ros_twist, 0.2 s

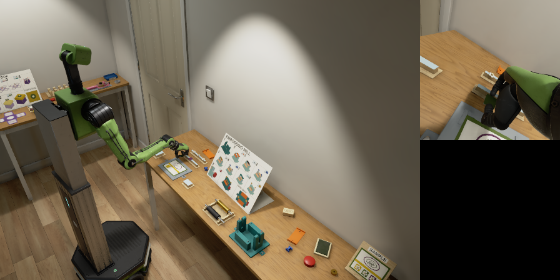R 565 -163 38, 5 7 -100, 99 -13 4, 10, tips 17 29 107, 17 64 108, 7 44 68, -10 41 61. Base. Camera -531 -1608 1390, 57 60 -56, 72 -69 -2

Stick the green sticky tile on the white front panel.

twist: {linear: {x: -0.215, y: -0.048, z: -0.023}, angular: {x: -0.08, y: -0.03, z: -0.01}}
gripper: {position: 0.007}
thumb: {thumb_x: 0.000, thumb_y: 0.000, thumb_z: 0.000}
index: {index_x: 0.000, index_y: 0.000, index_z: 0.000}
middle: {middle_x: 0.000, middle_y: 0.000, middle_z: 0.000}
ring: {ring_x: 0.000, ring_y: 0.000, ring_z: 0.000}
cmd_vel: {linear: {x: 0.000, y: 0.000}, angular: {z: 0.00}}
